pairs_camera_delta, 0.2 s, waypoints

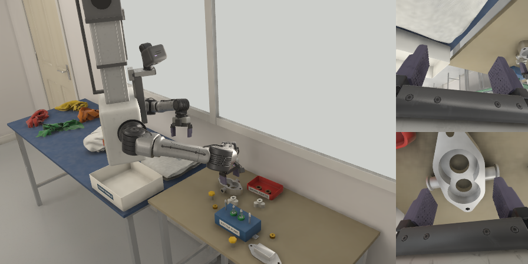R 167 239 1970, 6 89 44, -73 34 -60, 88. L -96 16 2185, 0 99 12, 91 5 -42, 94. Base. Camera 1173, -6 -89 -45

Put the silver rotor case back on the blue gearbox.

R: position x=+2 y=+19 z=+10 rotation rx=+0.2 ry=-0.1 rz=+0.0 | L: position x=+0 y=+0 z=+0 rotation rx=+0.0 ry=+0.3 rz=-0.3 | base forward=+0 left=+0 turn_left=+0.0
